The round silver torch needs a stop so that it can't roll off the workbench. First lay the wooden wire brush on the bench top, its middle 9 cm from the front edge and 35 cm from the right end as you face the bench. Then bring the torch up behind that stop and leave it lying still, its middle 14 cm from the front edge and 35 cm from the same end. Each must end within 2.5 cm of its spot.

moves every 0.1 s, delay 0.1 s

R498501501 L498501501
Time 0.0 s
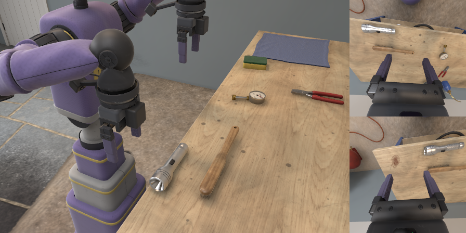C535 R477590354500600500543500590068e422559362 L509576424499600500543500590068e500539479

R506507506500508500500
R519515514500519500500 L498502501
R528521520500527500500
R532523523500531500497 L499502502
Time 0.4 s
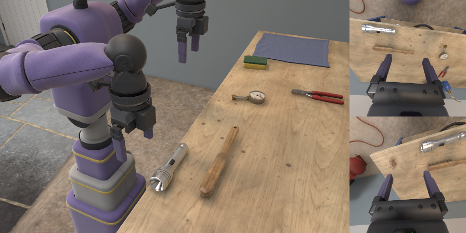C535 R483594358500600500560500580068e425559363 L509576424499600500543500590068e500540479

R533524523500533499500
R533525523500533499500
R533525523500533499500
R534524524500533499500
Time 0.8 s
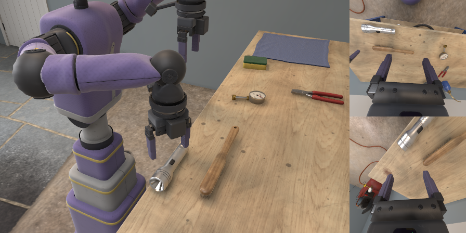C535 R499604367499600500591501542065e439559366 L509576424499600500543500590068e500540479

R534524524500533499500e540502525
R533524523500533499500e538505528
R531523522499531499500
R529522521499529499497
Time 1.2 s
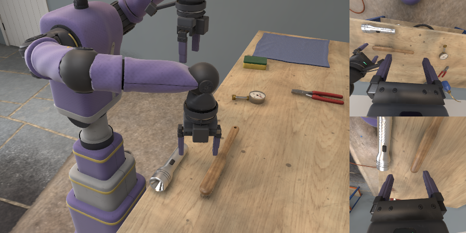C535 R515615377499600500600501493065e456562375 L509576424499600500543500590068e500539479

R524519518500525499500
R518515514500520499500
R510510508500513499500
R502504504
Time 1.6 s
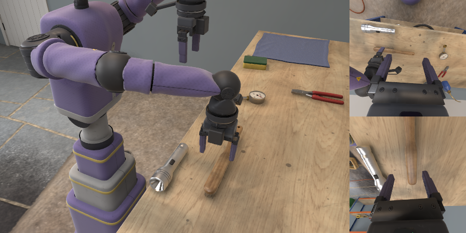C535 R526622383499600500591501459062e468569387 L509576424499600500543500590068e500539479

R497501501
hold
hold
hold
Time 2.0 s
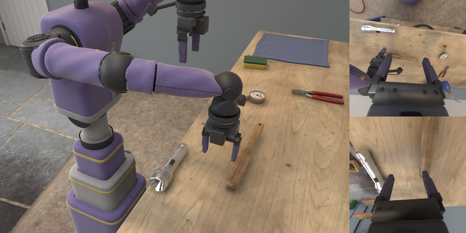C535 R526622384499600500590501457062e470570389 L509576424499600500543500590068e500539479

hold
R497501501499500499487
R504502503499501493500
R512503506500502487500
R516503507500501485500
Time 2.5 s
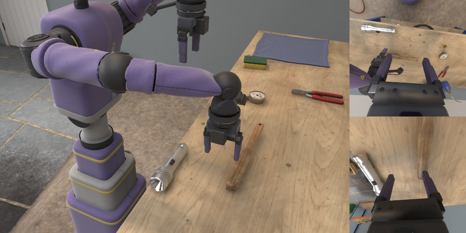C535 R529623385507600499590494456062e469570388 L509576424499600500543500590068e500539479

R517504508500501485500
R517508507500501485500
R517514506500501487500
R512520503500501492500
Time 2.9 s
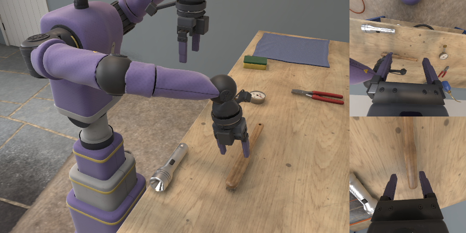C535 R538626387528596498586474455049e468571386 L509576424499600500543500590068e500539479

R507523501
R504520500
R502515500
R499509500
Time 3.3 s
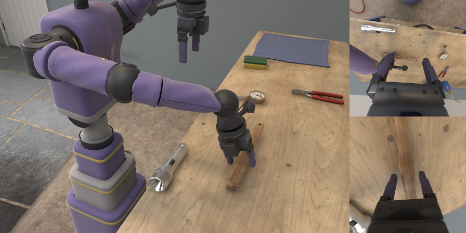C535 R543634388532595498584471454049e471578391 L509576424499600500543500590068e500539479

hold
hold
R495500501500500500460
R495500501500500500460
R495500500500500500460
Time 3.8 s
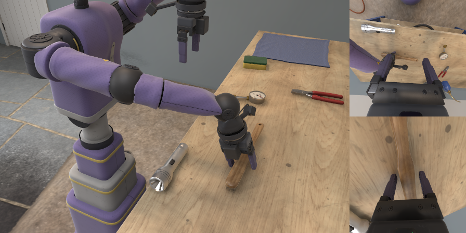C535 R543636388532595498584471454049e472580393 L509576424499600500543500590068e500539479

R495500500500500499461
hold
R496502500500500500500
R496501500
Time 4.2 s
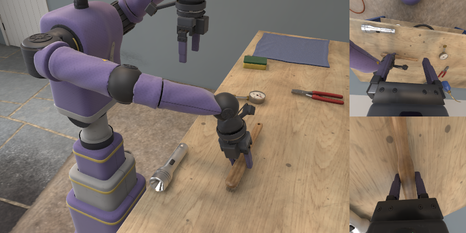C535 R543635388533595498584470455030e472579392 L509576424499600500543500590068e500539479

R496494500
R495487499
R493482499
R493482500
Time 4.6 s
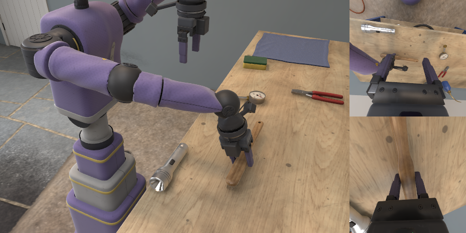C535 R543633388532595498584471455030e471578391 L509576424499600500543500590068e500539479

R494489500
hold
hold
hold
hold
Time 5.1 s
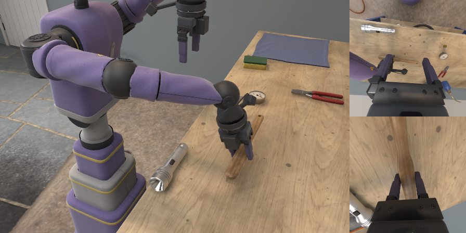C535 R542628387532595498584471455030e470574389 L509576424499600500543500590068e500539479

R481499494500499501500
R464498488501499502500
R454497484502498502500
R450498482501498503500
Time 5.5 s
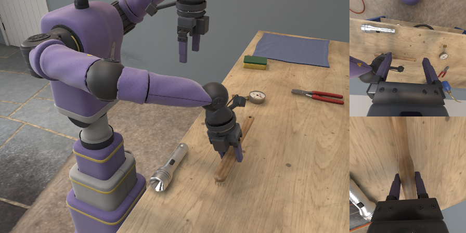C535 R533627384531595500585472455030e464571381 L509576424499600500543500590068e500539479

R450499482501498503500
R454502484501498503500e469492479
R465512488501499503500e478498487
R478521492e491505494
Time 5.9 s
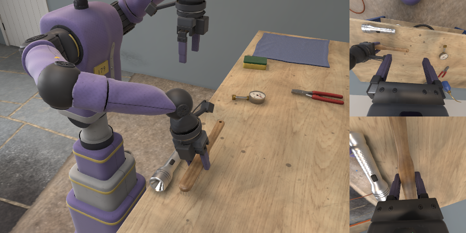C535 R513627378528596502587476458030e447566368 L509576424499600500543500590068e500540479

R489522496500500501500
R495517499
R498509501
hold
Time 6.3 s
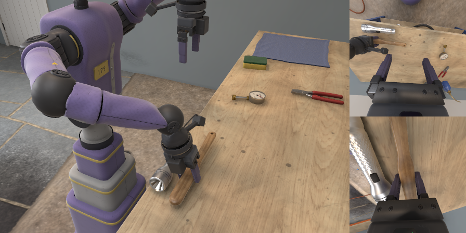C535 R509635376526597503588478458030e444569366 L509576424499600500543500590068e500540479

hold
R498501500
hold
hold
R499501500500500500516
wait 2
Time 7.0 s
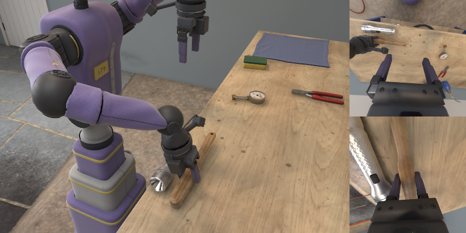C535 R509636376526596503588477458030e444570366 L509576424499600500543500590068e500540479

R498501500
hold
hold
R497494501
R496481500
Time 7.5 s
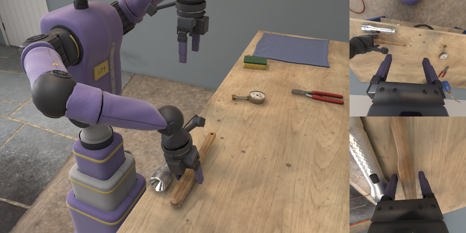C535 R509636376526596503588477458046e444570366 L509576424499600500543500590068e500540479

R492474505500500502503
R487475513499500507500
R483483521499500511505
R482495528498500514500
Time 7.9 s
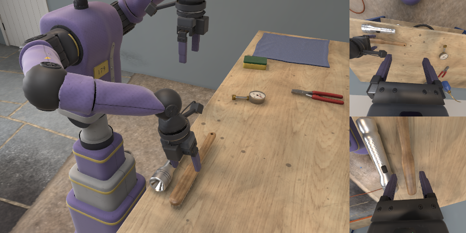C535 R506625379522598502589481458049e442565366 L509576424499600500543500590068e500540479

R483502528498500514503
R485504523499500512500
R490503515499500508500
R495502507
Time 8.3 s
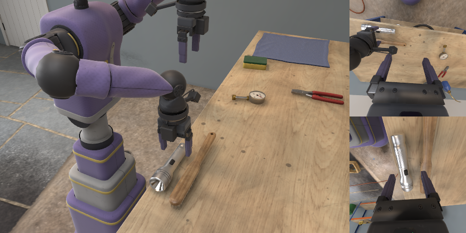C535 R500624390503600500591498458056e448562369 L509576424499600500543500590068e500540479

hold
hold
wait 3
R497502500
R496502500
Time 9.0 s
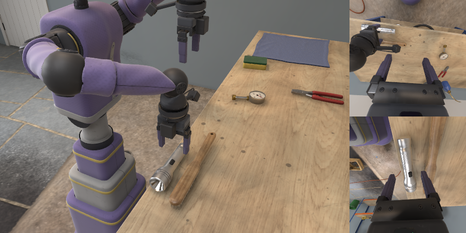C535 R499624392500600500591500458056e449561370 L509576424499600500543500590068e500540479

hold
hold
hold
R499512499501501499490e503500502
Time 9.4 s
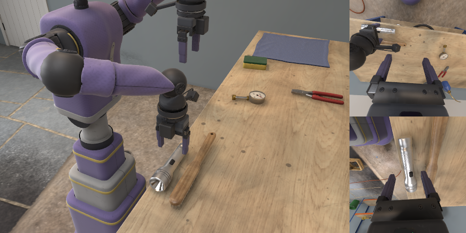C535 R498625392500600500591500458056e449561370 L509576424499600500543500590068e500540479

R499522499502501499500
R499524500
R499523500501500499500
R499520500
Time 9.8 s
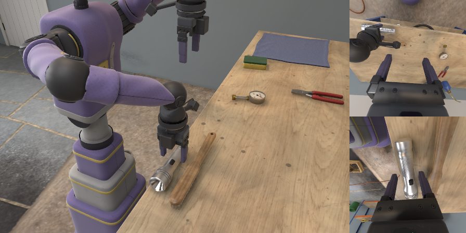C535 R499633392500600502590501457046e450564370 L509576424499600500543500590068e500540479

R498515500501500499500
R498508500
hold
hold
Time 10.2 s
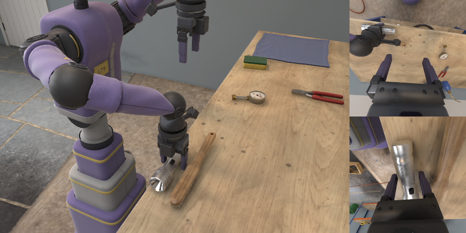C535 R499638392501600503590500457046e451568370 L509576424499600500543500590068e500540479

R498501500500500499460
R498501500500500499460
R498501500500500500460
R499501500500501500461
hold
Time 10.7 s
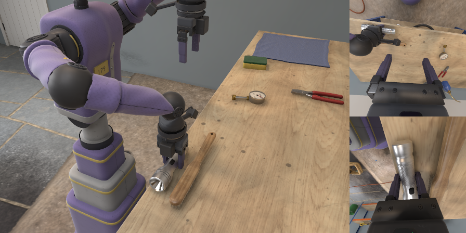C535 R499638392502600503590500457029e451568370 L509576424499600500543500590068e500540479

R498501500500500500500
R498499500
R499488499
R500476499
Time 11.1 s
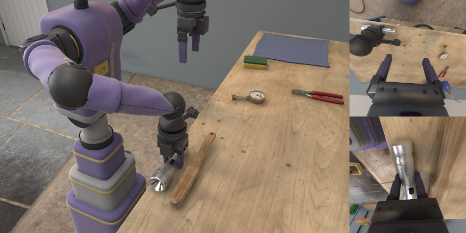C535 R499638392502600504590500457029e451568370 L509576424499600500543500590068e500540479

R501471500
R501472500
R500483500
R499495500
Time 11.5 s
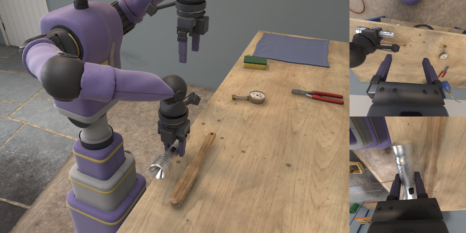C535 R500626392502600503590500457029e449562370 L509576424499600500543500590068e500540479

hold
hold
R512500495
R527499490
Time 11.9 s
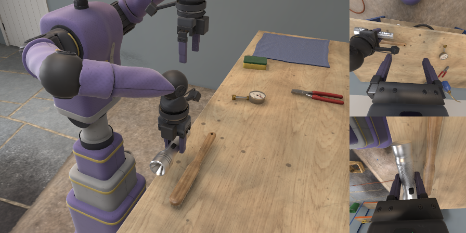C535 R501624391502600504590500457029e448562370 L509576424499600500543500590068e500540479

R536498488
R540498487499500499500
R539501488
R534505489
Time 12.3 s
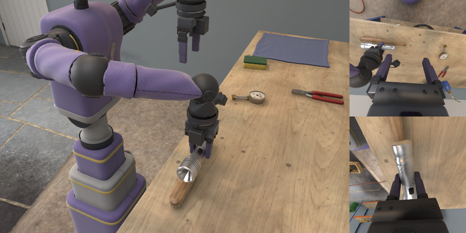C535 R518624385501600504590501457029e459566377 L509576424499600500543500590068e500540479

R522513494499499499500
R509521498
R501523499
R496522500
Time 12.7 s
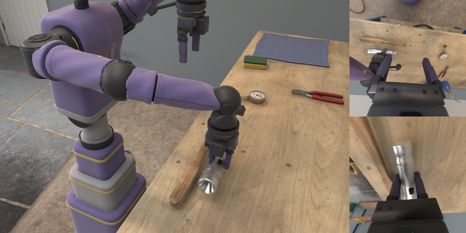C535 R527630382501600503591500458029e470574388 L509576424499600500543500590068e500539479

R494519501
R494514501
R495508501
hold
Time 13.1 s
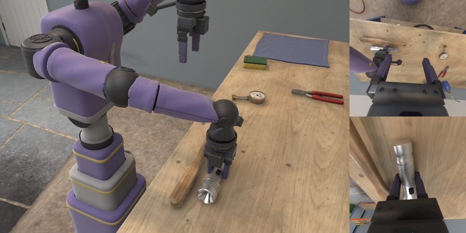C535 R527638383502600503591500458029e470579389 L509576424499600500543500590068e500540479

hold
R495502500500500500510
R495502500500500500508
hold
hold
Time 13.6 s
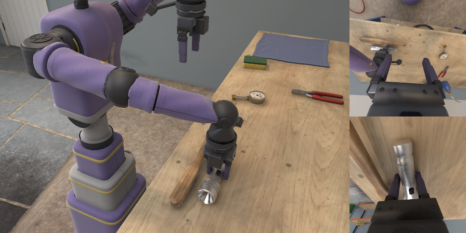C535 R527638383502600503591500458037e470580390 L509576424499600500543500590068e500540479

R496498501
R496488501
R495476501500500500506
R491468501
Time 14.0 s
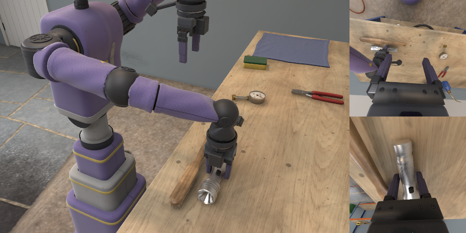C535 R527636383501600503591500458037e470579389 L509576424499600500543500590068e500540479

R486464502500500500517
R480465505e486468486
R474468507500500500511
R474474507
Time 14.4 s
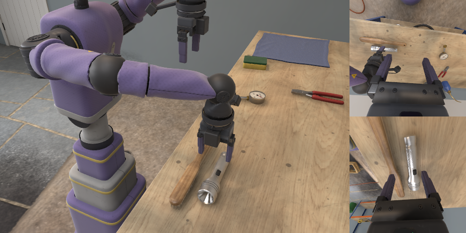C535 R523621384502600503591499458058e465567382 L509576424499600500543500590068e500539479

R478481506
R487490503
R494497501
hold
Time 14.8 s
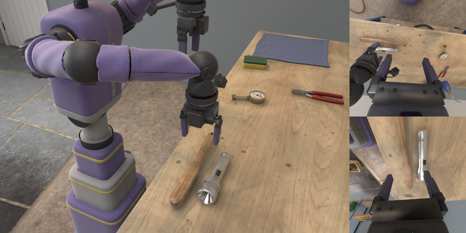C535 R515612387502600503591499458068e457559377 L509576424499600500543500590068e500539479

hold
hold
hold
hold
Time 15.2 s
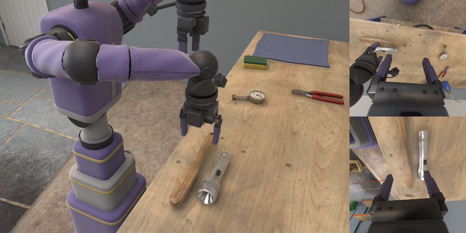C535 R514611387502600503591500458068e457559377 L509576424499600500543500590068e500539479

hold
hold
hold
hold
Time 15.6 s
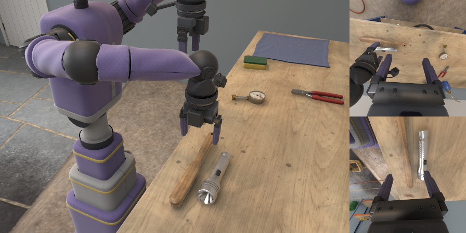C535 R514611387501600503591500458068e457559377 L509576424499600500543500590068e500539479

done
